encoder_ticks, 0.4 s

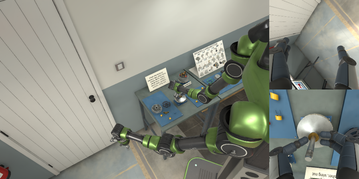R joints 26 16 60 -45 -88 -75, 443 -500 895, -9 -8 -99, 57 81 -11, 27, tips 0 -23 130, 12 22 131, -12 22 131. L joints 0 37 50 0 -99 0, 727 220 1018, 48 0 -88, -88 0 -48, 126, tips 0 75 145, 12 -74 147, -12 -74 147. Torso joints 833. Base. Camera 211 614 2184, 40 -58 -71, -89 -43 -15
2342,2234,2735,1530,1043,1194,27,0,-23,130,12,22,131,-12,22,131,2048,2474,2622,2048,919,2049,126,0,75,145,12,-74,147,-12,-74,147,833,0,0,2048

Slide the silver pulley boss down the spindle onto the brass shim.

2342,2218,2807,1530,1004,1155,28,0,-23,129,12,22,131,-12,22,131,2048,2474,2623,2048,919,2049,126,0,75,145,12,-74,147,-12,-74,147,833,0,0,2048
